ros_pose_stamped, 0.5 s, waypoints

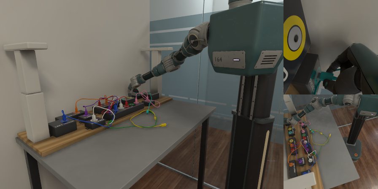R 106 -895 77, -67 -45 -59, 49 -87 10, 2, tips 14 35 124, 15 60 126, 7 45 63, -10 43 56, -22 42 51. Base. Camera 621 470 402, -37 -90 -23, -92 38 -1
pose: {position: {x: 0.1060, y: -0.8951, z: 0.0768}, orientation: {x: 0.868, y: 0.206, z: -0.424, w: 0.158}}
gripper: {position: 0.0024}
thumb: {thumb_x: 0.0138, thumb_y: 0.0347, thumb_z: 0.1243}
index: {index_x: 0.0154, index_y: 0.0596, index_z: 0.1263}
middle: {middle_x: 0.0068, middle_y: 0.0447, middle_z: 0.0626}
ring: {ring_x: -0.0103, ring_y: 0.0433, ring_z: 0.0557}
little: {little_x: -0.0220, little_y: 0.0415, little_z: 0.0505}
base: {forward: 0.0000, left: 0.0000, turn_left: 0.000}

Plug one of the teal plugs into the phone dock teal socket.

pose: {position: {x: 0.1017, y: -0.8922, z: 0.0658}, orientation: {x: 0.873, y: 0.195, z: -0.423, w: 0.148}}
gripper: {position: 0.0000}
thumb: {thumb_x: 0.0222, thumb_y: 0.0703, thumb_z: 0.1065}
index: {index_x: 0.0240, index_y: 0.0208, index_z: 0.1048}
middle: {middle_x: 0.0068, middle_y: 0.0445, middle_z: 0.0633}
ring: {ring_x: -0.0106, ring_y: 0.0428, ring_z: 0.0554}
little: {little_x: -0.0215, little_y: 0.0413, little_z: 0.0508}
